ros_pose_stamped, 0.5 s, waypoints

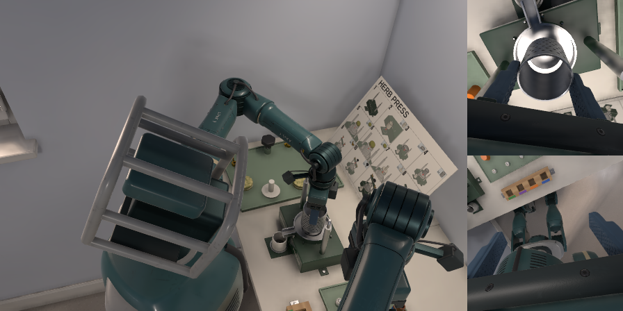R 327 -132 512, 0 0 -100, 0 -100 0, 110. L 378 297 145, 0 0 -100, 33 95 0, 65. Base. Camera 121 -436 1151, 3 69 -73, 100 -6 -1
right_pose: {position: {x: 0.3268, y: -0.1320, z: 0.5115}, orientation: {x: -1.000, y: 0.000, z: 0.000, w: 0.000}}
right_gripper: {position: 0.1100}
left_pose: {position: {x: 0.3779, y: 0.2972, z: 0.1453}, orientation: {x: 0.166, y: 0.986, z: 0.000, w: 0.002}}
left_gripper: {position: 0.0651}
base: {forward: 0.0000, left: 0.0000, turn_left: 0.000}

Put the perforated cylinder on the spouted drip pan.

right_pose: {position: {x: 0.3266, y: -0.1320, z: 0.5115}, orientation: {x: -1.000, y: 0.000, z: 0.000, w: 0.000}}
left_pose: {position: {x: 0.3779, y: 0.2967, z: 0.1242}, orientation: {x: 0.166, y: 0.986, z: -0.001, w: 0.004}}
left_gripper: {position: 0.0540}
base: {forward: -0.0002, left: 0.0000, turn_left: 0.000}
